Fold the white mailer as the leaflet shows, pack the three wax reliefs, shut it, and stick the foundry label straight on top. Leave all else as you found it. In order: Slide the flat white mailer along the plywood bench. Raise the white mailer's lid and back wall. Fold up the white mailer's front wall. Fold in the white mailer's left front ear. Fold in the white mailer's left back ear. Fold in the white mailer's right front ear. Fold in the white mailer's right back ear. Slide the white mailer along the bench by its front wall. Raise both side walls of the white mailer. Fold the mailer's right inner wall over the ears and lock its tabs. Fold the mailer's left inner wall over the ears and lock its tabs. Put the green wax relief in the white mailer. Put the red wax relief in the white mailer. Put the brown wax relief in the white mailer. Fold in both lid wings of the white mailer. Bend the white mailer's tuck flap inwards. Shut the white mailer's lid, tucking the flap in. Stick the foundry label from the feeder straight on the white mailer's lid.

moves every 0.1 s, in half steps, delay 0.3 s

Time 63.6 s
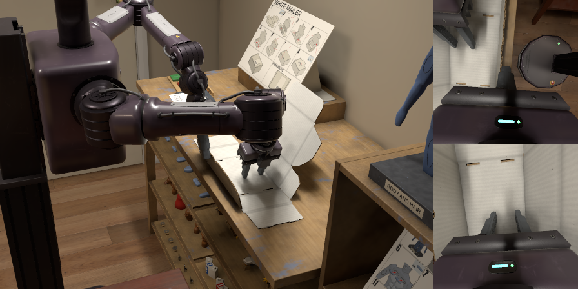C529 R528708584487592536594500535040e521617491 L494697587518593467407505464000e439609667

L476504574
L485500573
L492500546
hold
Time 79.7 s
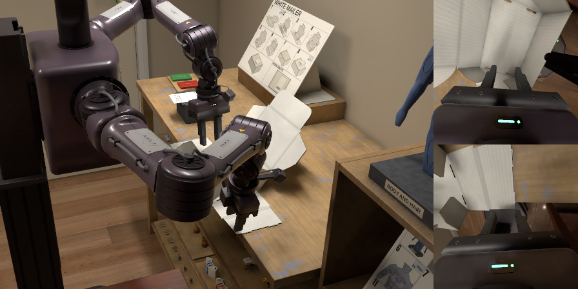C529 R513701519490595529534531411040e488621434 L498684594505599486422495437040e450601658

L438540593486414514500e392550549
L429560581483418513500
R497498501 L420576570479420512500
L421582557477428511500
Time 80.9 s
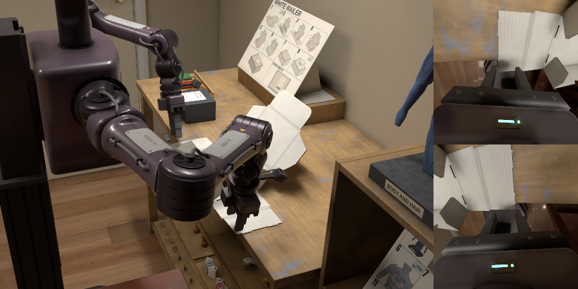C529 R513701519489595529534531411040e488621434 L471701630511595471534469411040e396619676

hold
L498498499
hold
hold
R499516496506496502500 L484514490494496498500
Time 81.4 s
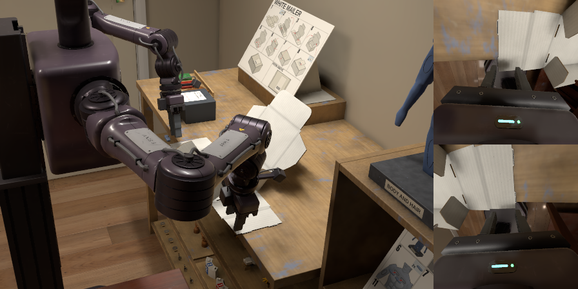C529 R513701519490595529534531411040e488621434 L471701630511595471534469411040e396619676

R502534494511492506500 L472532484491492497500
R501538498513494507500 L480538484489494496500
R496534505511498504500 L495534490487498493500
R494522511508500503500 L504522489
R493504514 L505506485
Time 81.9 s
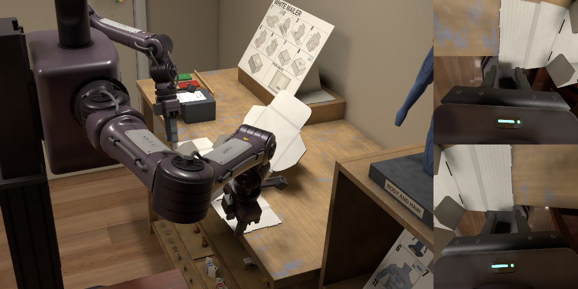C529 R513706518486593533536536414040e487622433 L468706628514593467536464414040e391621675

R493488513 L503490486
R495480507 L501480492
R495472509 L501472490
R492470512e504488501 L503470486
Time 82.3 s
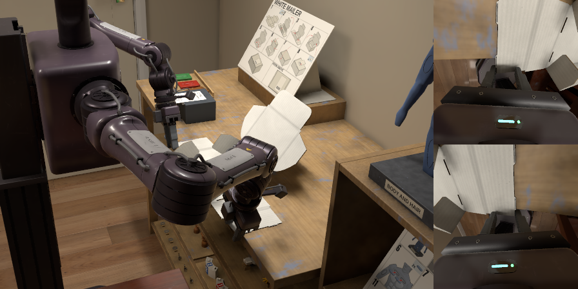C529 R512709521484591537536541416041e488623434 L469709626516592463536460416040e391622675

R490470516498498499500 L506468483500502500500
R488470521497498497500 L508468477504502501500
R487474525495498496500 L509474474506502502500
R488478523494500498500 L509478475506500502500
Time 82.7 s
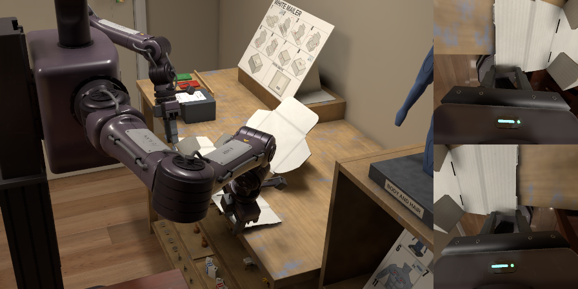C529 R512704521485592536535539415042e487622433 L469704625515592465537461415042e390621675

R492484516496500499500 L503486484504500501500
L501494492
hold
hold
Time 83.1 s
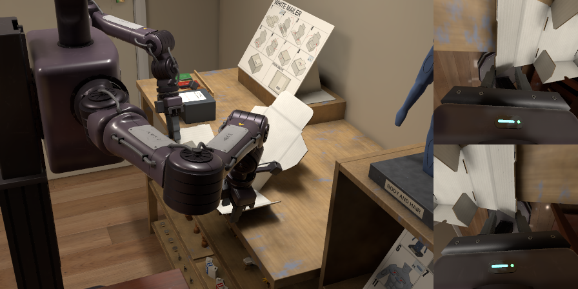C529 R510699525487594531536534413041e491620436 L471699621514594469537466414040e396619676

R492494512498498499487 L503492486502500501488
R488486521494498498471 L509484475506500502472
R488484521 L509484475
R492488516498500499466 L506488483502502501467
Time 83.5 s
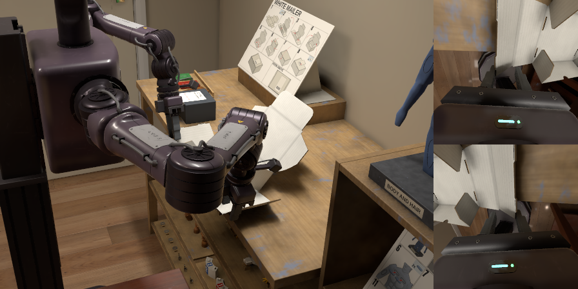C529 R510698526487594531536533413041e492620437 L471698620513594469537467413040e397618676

R497496503 L499496496
R501502492 L495504507
R501504490 L495504509
hold
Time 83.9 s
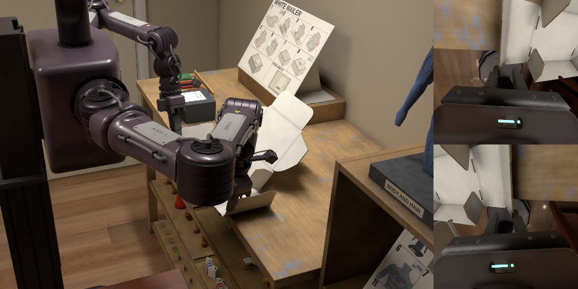C529 R509695530488595528537530412023e496618440 L473695617512595472537470412022e403616676

hold
R498500499500500500495 L498500499500500500495
hold
hold
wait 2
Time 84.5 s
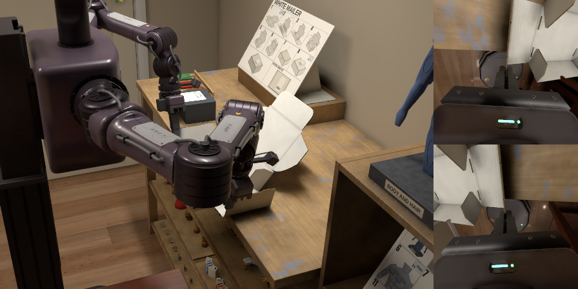C529 R509696528488595528537531413004e495619439 L472696618512595472537469412005e402617676

hold
hold
hold
R497492503491500497500 L499492496509500505500
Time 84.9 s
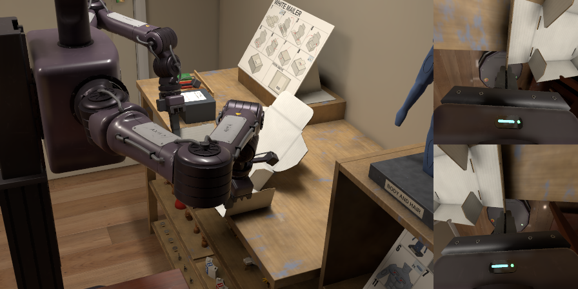C529 R509696528488595529537531413002e495619439 L472696618512595471537468413002e402617676

R495482509483500494500e538474537 L503482491516500508500
R500470517480500491500 L512470489521500507500e575464490
R504460525480500491500 L524460487521502507500e583454487
R506452536479500493500e552438580 L534454482520502509500e597434471
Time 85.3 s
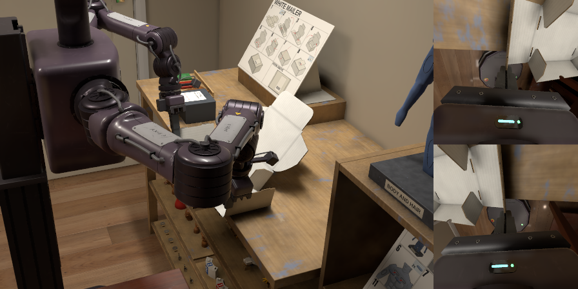C529 R509696529489596527537529412002e496618440 L472695617511596473537471412002e404616676

R509452546481502493500e545420594 L543454475518502509500e598420456
R512456555484502492500e533416599 L552456472517502506500e590416443
R512462562487500493500e519420598 L558462467513504505500e579422437
R513470566492500497500e511438591 L559470466508504503500e567448441
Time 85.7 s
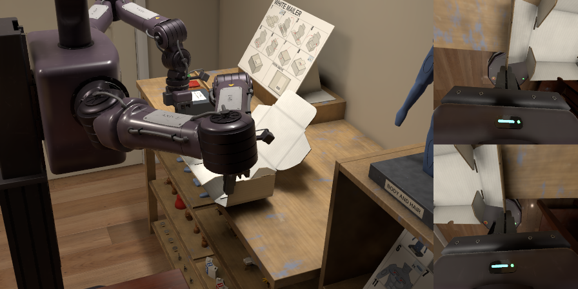C529 R510688534495599511538512408002e507608454 L477688615504599489539488409002e422606673

R513478566496502499500e508462579 L557478465504502499500e558472450
R510490561 L551488465501502498500
R505496553e513506547 L541496468
R503498533e512512527 L526498480
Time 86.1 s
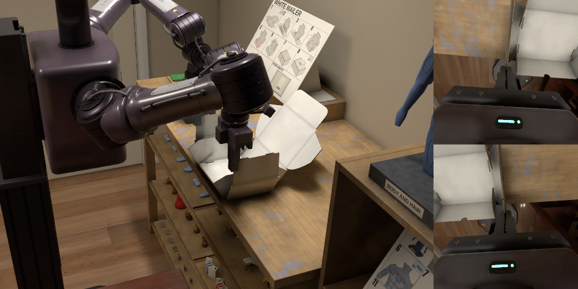C529 R513680547499600500537500407002e511591476 L490680608499600499537500407002e440590659

R504500512 L513498494
R508500484506500502500 L496500518495502496500
R513500458511500504500 L484502541489502494500
R519508441521500507500 L476508557479500493500
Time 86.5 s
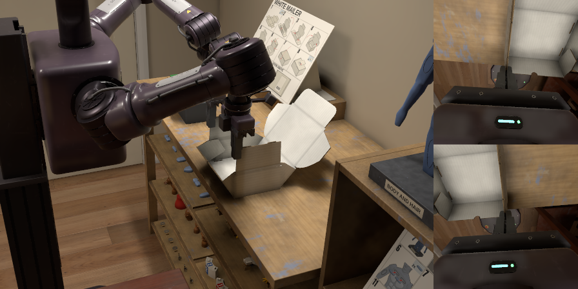C529 R515678558500600499536499407002e513590487 L499678603499600501536501407002e449588652

R523518436531500513500 L474516563468500489500
R521524440545500518500 L475524559455500482500
R516526448551502518528 L478526550452498481528
R509516469534502512500 L486516529469498487500
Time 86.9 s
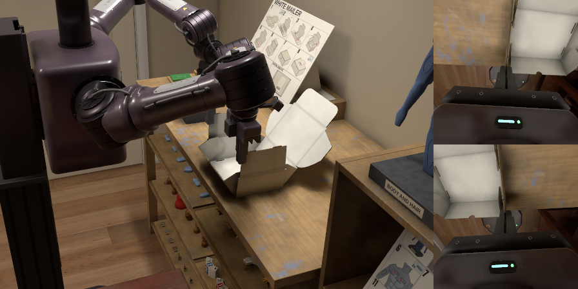C529 R519679550497600507536508407002e512594473 L497679610503600492535492407002e439592661

R504504489 L494504511
L501500503498500499500
hold
hold
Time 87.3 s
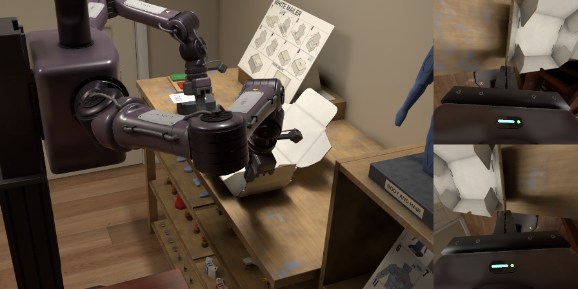C529 R522684540486591538533541415002e501609447 L492684620515592463533460414002e413607674

hold
hold
R501496496 L499494502502502501505
R522478485503502497500 L507472511504512499500
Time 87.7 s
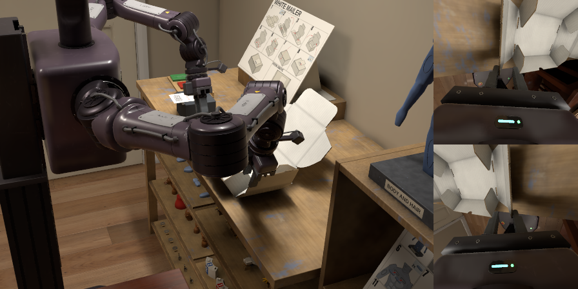C529 R523684540485591538533541415030e501609446 L493684621515591462533459415030e413607674

R545462474508506490482 L517452517510526497537
R563470467514510484500 L527454507517544493500
R570490470518514479470 L535468496524558492540
R568514482521514478500 L543480486527568490527e585444456
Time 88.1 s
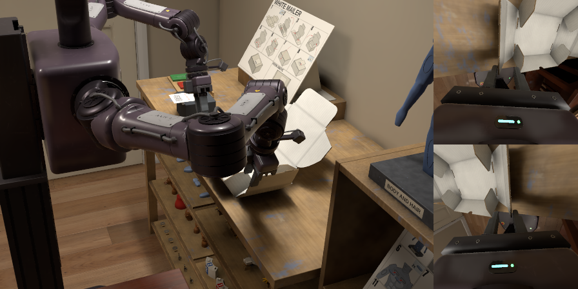C529 R525682539487591539533541415030e500609445 L493681622514592463529460413035e414606674

R558532497518512479500 L545486480529574491522e584444447
R540550518511508487500e509506505 L541494479527574490500e577454444
R523556536506506494500 L537506479525574490510e569464444
R509536529 L531520479522576491500e564474446
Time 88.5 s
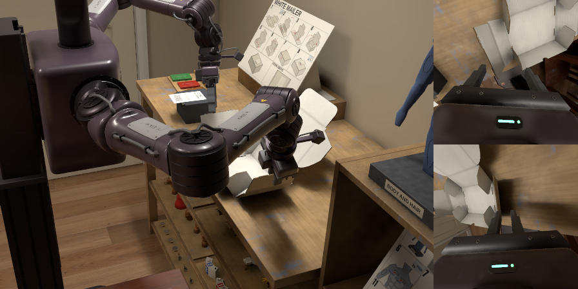C529 R540680533503586551531547418014e493614438 L501674622506596474489475404090e428595668

R499512510501500498500 L524534474519578494500e561486447
L519546471516580497500e558494448
R496498501 L514550471515574499500
L508532484509544499500
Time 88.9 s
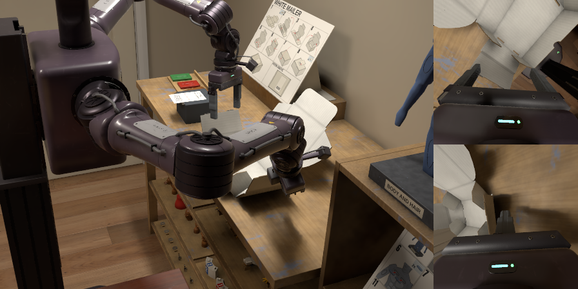C529 R546690538511583555531550419000e495615440 L510675617502600491436494423110e443587656

L501510496503514499500
hold
hold
hold
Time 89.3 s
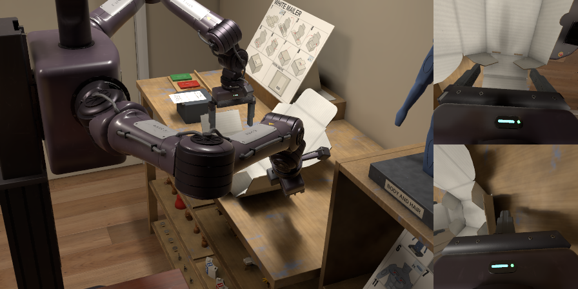C529 R546690538511582556531550419000e495615440 L514685611500600501407501463110e453586647

hold
hold
R499498502
hold
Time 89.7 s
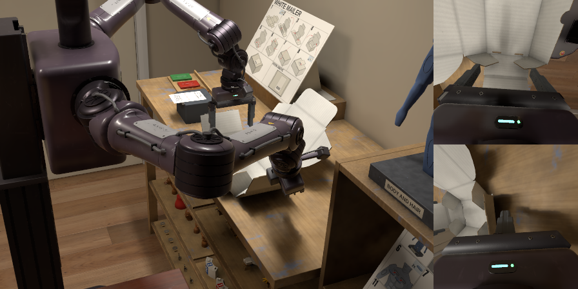C529 R546690538511582556531550419000e495615440 L514685612501600501407501464110e453586647

hold
hold
L496514501
L497530503499500497481
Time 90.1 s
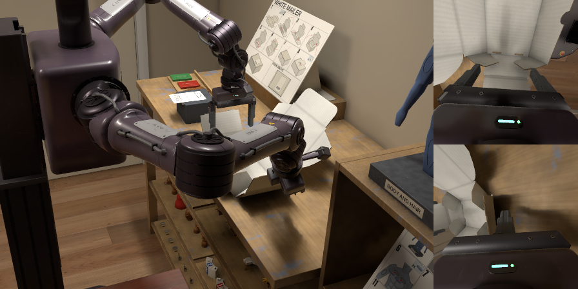C529 R546690538511582556531550419000e495615440 L514685612501600501407501464110e453586647

L497528503
L498518499501502498460
L496512492500502500460
R497500501 L496514488500500500460
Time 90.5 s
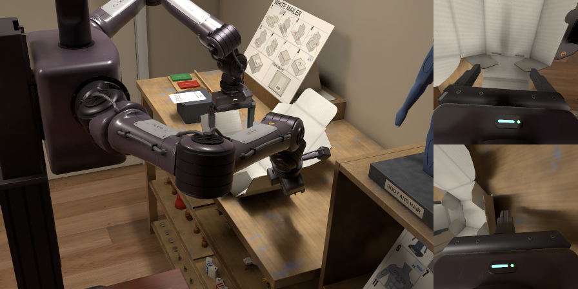C529 R546690538511582556531550419000e495615440 L514689612502600500407502464109e454588648

R499506510 L497514484500500500460
R497510520 L497516484500500500460
R496512524 L496518486499500504468
R496512524 L495518490497500509500
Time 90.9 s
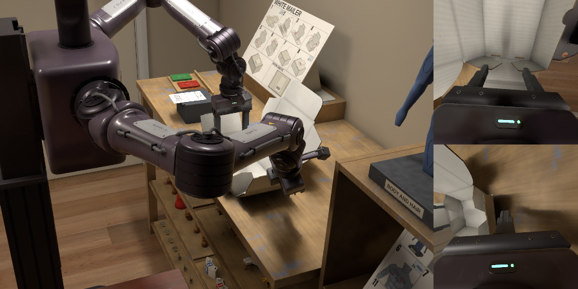C529 R546690538511582556531550419000e496615440 L514690610503600501407503464068e455589647

R496512522 L494514494494500511500
R495512520 L494514498494500511500
R497506514 L494514500497500508500
hold
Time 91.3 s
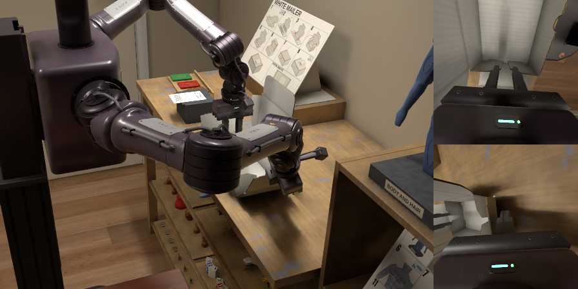C529 R546693543511582556531550419000e499614443 L514693608499600500407499464028e457591645

hold
hold
R495492513498502499515 L495514502499500502497
R491488526496502499535 L497516503499500502492
R487484531495500496500 L497518503
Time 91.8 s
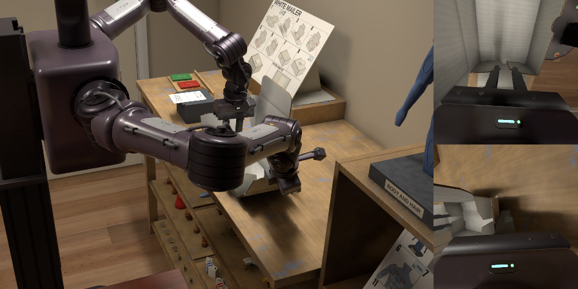C529 R546695545511582556531550419000e501615445 L514693607495600498407495464027e459592645

R487484531495500496540
R488490528496500499540 L495512502
R489498524496500499540
R489500524496500499540e517488525
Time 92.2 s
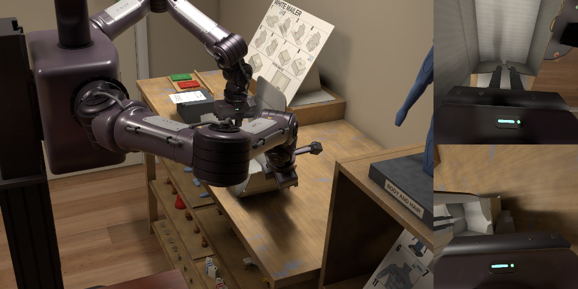C529 R544693549513583554531548418000e503613448 L514694607494600498407494464018e459592644

R488500528494500498540
R484496539492500493540
R480494550489502488500
R476504557482504479500
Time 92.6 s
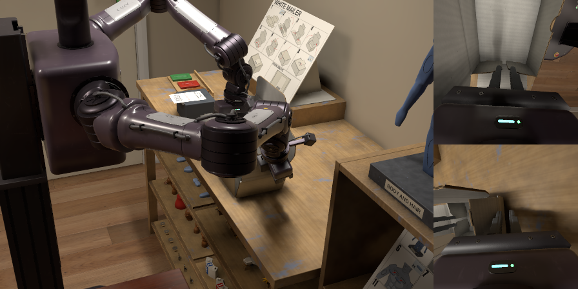C529 R542692555514585551532545417022e506611452 L514694607495600498407494464018e459592645

R476516555473506469495e545468613
R484526533470506466500e537478617
R492540506468504465478e529508597
R495554490469502474500e525524587
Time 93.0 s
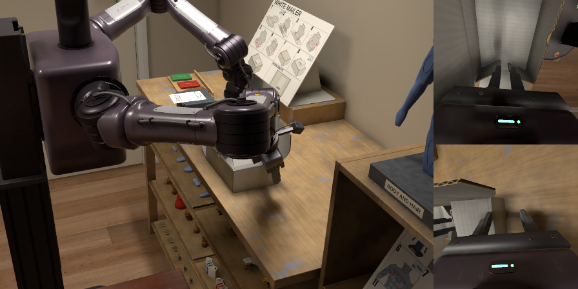C529 R539692564523587543534534412062e513608464 L514694608495600498407494464019e459593645

R498572480467500484480e520534575
R506504502500500500500e500500500
R506504502504500508506e498496495
R507506498496500501500
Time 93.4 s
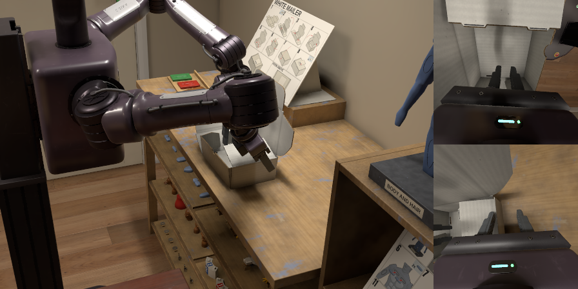C529 R537690570548583529536512407041e518604483 L512695607495600498407494464019e459593644

hold
hold
R495506496
hold
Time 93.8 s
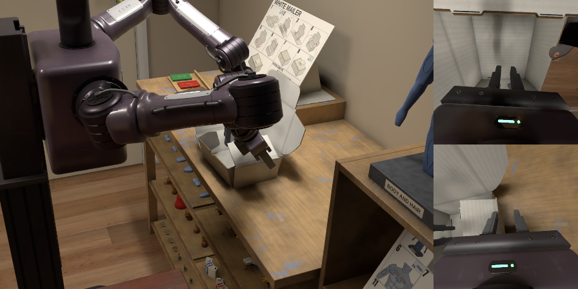C529 R539689571548582531535514408034e518604482 L514696608494600498407493464019e460593644

R498504495
R498502495
R499500497
R499500497
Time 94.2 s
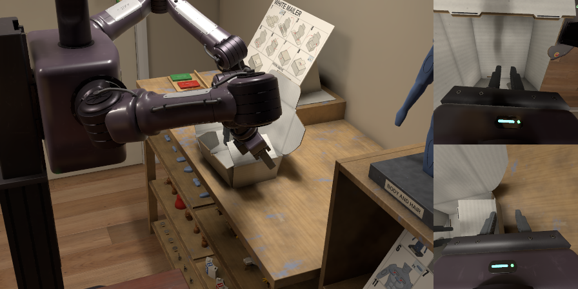C529 R538689571549582530535512407041e518604483 L513695608494600498407494464019e459593645

hold
hold
R505500480503496510505 L497474501500500500540
R514498460510492520511 L497450503500500500540
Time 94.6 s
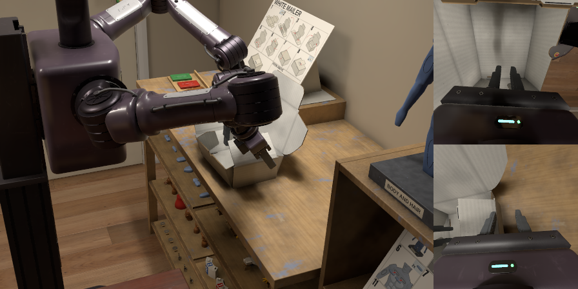C529 R538689571549582529536512407041e518604483 L513695608494600498407494464019e459593645

R517494451512492526500 L493448508501498498540
R517490453514492526516 L489464519501498496540
R517490457515492524500 L485480537502498494540
R517490457513490524507 L480492550504496495540
